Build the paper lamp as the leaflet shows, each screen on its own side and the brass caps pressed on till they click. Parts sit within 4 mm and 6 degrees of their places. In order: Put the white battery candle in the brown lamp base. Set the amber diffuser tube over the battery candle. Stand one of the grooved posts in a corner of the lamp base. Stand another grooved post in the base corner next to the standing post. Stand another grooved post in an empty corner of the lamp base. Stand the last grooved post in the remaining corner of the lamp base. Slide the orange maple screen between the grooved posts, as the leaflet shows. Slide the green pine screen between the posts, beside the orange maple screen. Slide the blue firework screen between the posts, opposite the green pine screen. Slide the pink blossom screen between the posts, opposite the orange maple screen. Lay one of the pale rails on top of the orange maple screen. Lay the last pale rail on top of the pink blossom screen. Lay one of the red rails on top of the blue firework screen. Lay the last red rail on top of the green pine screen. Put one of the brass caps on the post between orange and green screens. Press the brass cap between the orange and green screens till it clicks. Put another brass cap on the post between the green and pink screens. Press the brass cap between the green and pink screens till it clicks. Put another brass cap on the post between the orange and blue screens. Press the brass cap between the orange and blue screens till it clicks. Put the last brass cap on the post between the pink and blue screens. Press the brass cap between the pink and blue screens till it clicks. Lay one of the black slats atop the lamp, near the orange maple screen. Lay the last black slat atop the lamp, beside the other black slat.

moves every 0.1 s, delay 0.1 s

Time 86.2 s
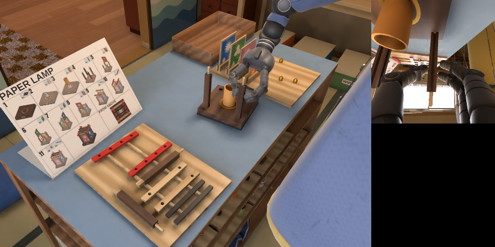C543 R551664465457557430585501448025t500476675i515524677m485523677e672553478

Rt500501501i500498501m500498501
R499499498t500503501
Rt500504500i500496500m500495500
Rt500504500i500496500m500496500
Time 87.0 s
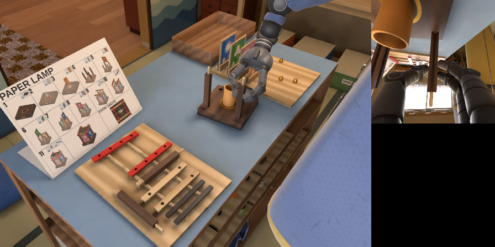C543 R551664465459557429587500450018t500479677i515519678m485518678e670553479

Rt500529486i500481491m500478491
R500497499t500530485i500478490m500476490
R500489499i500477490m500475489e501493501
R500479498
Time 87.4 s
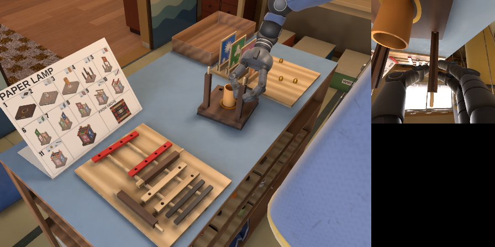C543 R551664465459557429587500450014t500482676i515518677m485517678e670553479

R500475498
R500478498
R500486499
R499494499500500500500
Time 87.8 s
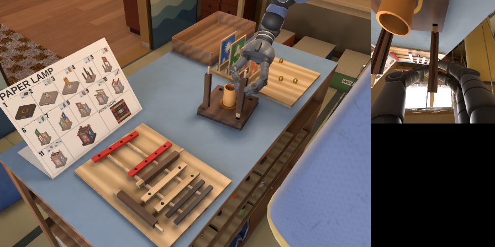C543 R551656465459557429587501450013t500482676i515518677m485517678e673548479

hold
hold
hold
R500488498501502500500
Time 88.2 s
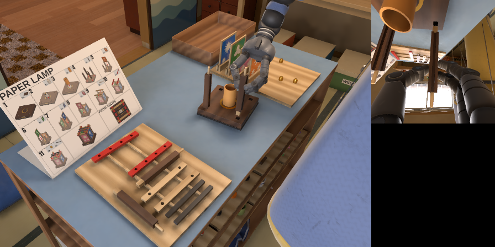C543 R551655465459557429587501450013t500482676i515518677m485517678e673548479

R500476499501504499500
R500464503502508497500
R499459507503512496500
R498461511503516496500
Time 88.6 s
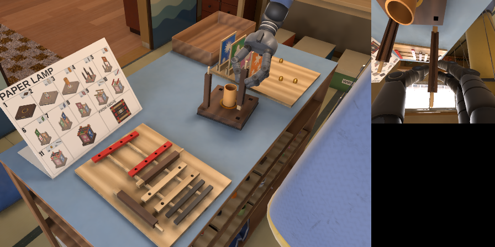C543 R550647466456559433583500445013t500482676i515518677m485517678e680545477

R497468513503517496500
R496477515503518496500e525491487
R495483516503519497500e522492489
R495488517503519498500
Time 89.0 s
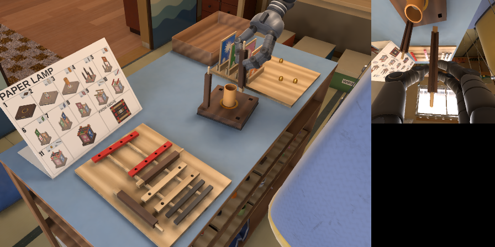C543 R549633473444566450565498424013t500482676i515518677m485517678e694539470

R495492517503518498500
R495495517502519499500
R495498517502519499500
R496501517502519500500
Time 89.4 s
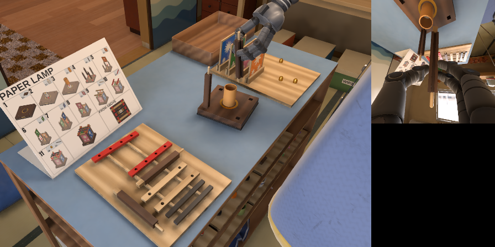C543 R546631481436569466545499411013t500482676i515518677m485517678e699538467

R495502517502519501500
R494505517501519501500
R494507517501519501500
R494510517501519502500
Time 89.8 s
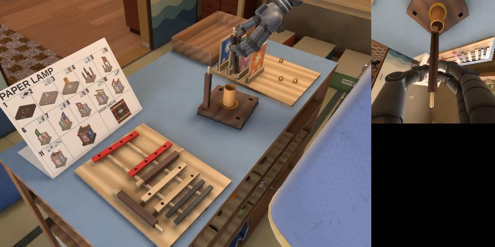C543 R544632489429569486519500402013t500482676i515518677m485517678e703540465

R495513516502519503500
R495515516502519504500
R495517516501519504500e500508499
R495520515501519505500
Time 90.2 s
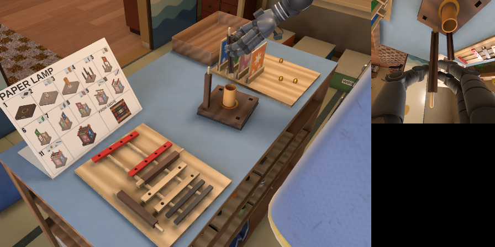C543 R542637498426567507492502400013t500482676i515518677m485517678e705543463

R495523514501518505500
R496527511501517505500
R496528509502516505500
R497526505502513505500
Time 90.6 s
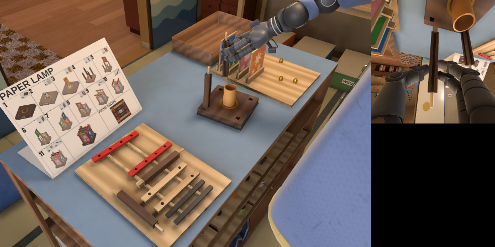C543 R540647505426562526467500406013t500482676i515518677m485517678e702549464

R499521502501509504500
R500512499
R500504498
hold
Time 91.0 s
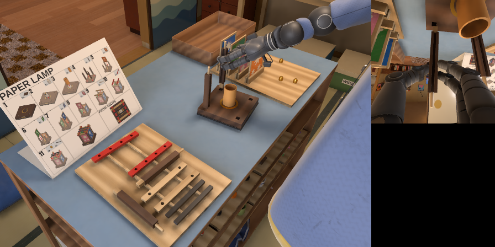C543 R539656507427558536455499411013t500482676i515518677m485517678e700556464

hold
hold
R500504499501501500500
R500507500502502501500
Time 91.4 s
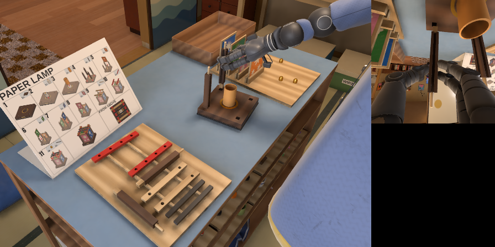C543 R539656507427558537455500411013t500482676i515518677m485517678e700556464

R500505500
R500501499
hold
hold
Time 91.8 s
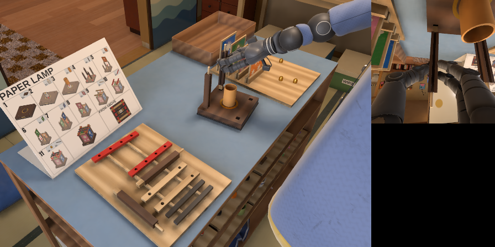C543 R539659508427557539453501412013t500482676i515518677m485517678e699558463

hold
R500502499
R500505498
R499508498
R499510498
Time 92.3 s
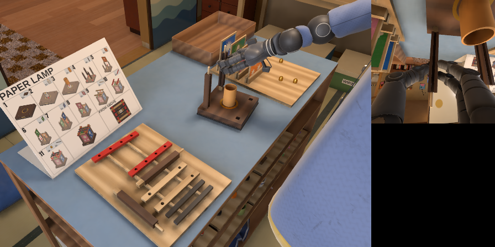C543 R539660508427557539453501412013t500482676i515518677m485517678e699559463

R500511498
R500509499
R500505499
hold
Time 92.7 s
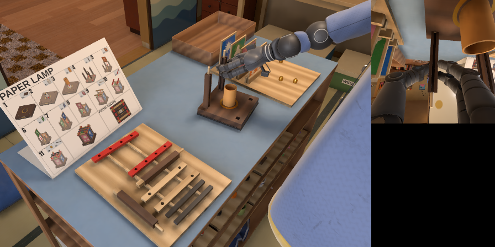C543 R539665508427557539453501412013t500482676i515518677m485517678e697561463

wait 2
Rt500522490i500482493m500482493
Rt500508497i500494498m500494498
Rt500499500i500501500m500501500
Rt500498500i500502500m500502500
Rt500497500i500503500m500503500
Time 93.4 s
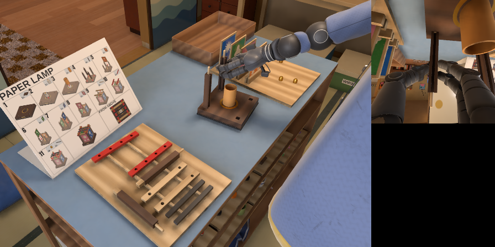C543 R539665508427556539453501412016t500480676i515519678m485518678e697561463

Rt500496500i500504500m500504500
Rt500494500i500506500m500506500
Ri500504500
hold
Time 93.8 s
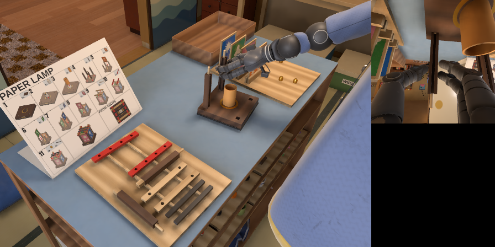C543 R539666508427557539453501412025t500476676i515523678m485523678e697562463

hold
R501497498
R507491495
R515484490i500501500
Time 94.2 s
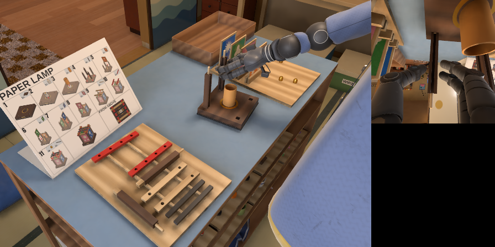C543 R539665507427557539453501412030t500473676i515525678m485526678e698561463

R523480485498501499500e522479491
R527480479496502499500t500503500i500496500m500496500e524477489
R526480470492505499500t500504500m500495500
R523482461488507499500m500495500
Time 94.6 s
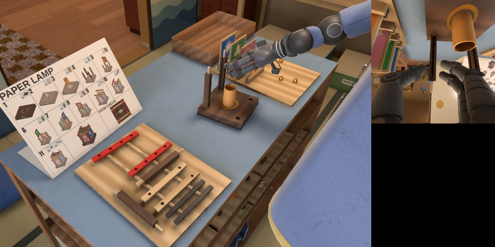C543 R548658502429558539452499413030t500473676i515526678m485525678e706554460

R514486458485509499500t500504500i500496500m500495500
R504491458484511498500t500504500i500496500
R494495459484511498500t500501500i500499500
R487497460485511497500t500509497i500493498m500492497
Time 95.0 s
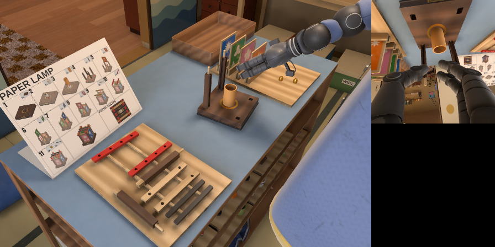C543 R555653485435567535440483422019t500478676i515520678m485519678e712548456

R482500461485512497500t500502500i500498500m500498500e477507517
R478501462485513497500t500508498i500494498m500494498
R476502463485513497500t500498501i500500501m500501501
R474504463486513496500t500497502i500502501m500503501
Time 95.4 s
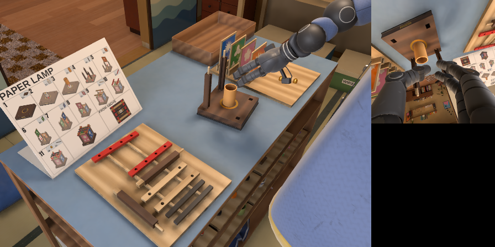C543 R549653469443576531427470439010t500483675i515516677m485515677e703552462

R472505465487514496500
R470505465487515496500e437514529
R468506465487515495500t500499500e429513530
R467506465487515495500m500501500e423512526
